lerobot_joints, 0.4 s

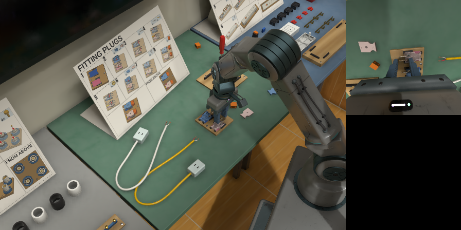R joints -13 31 -40 123 33 36 149, 447 -140 790, 0 -1 -100, 31 95 0, 30. Torso joints 412. Base. Camera 147 788 1932, 30 -57 -76, -90 -44 -2
{"j1.pos": -13.2, "j2.pos": 30.5, "j3.pos": -39.6, "j4.pos": 123.4, "j5.pos": 32.6, "j6.pos": 36.5, "j7.pos": 148.7, "grip.pos": 27, "t1.pos": 411.8, "forward.pos": 0.0, "left.pos": 0.0, "turn_left.pos": 0.0}

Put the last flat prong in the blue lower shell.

{"j1.pos": -14.3, "j2.pos": 29.1, "j3.pos": -41.0, "j4.pos": 122.9, "j5.pos": 30.8, "j6.pos": 38.1, "j7.pos": 149.6, "grip.pos": 27, "t1.pos": 411.9, "forward.pos": 0.0, "left.pos": 0.0, "turn_left.pos": 0.0}
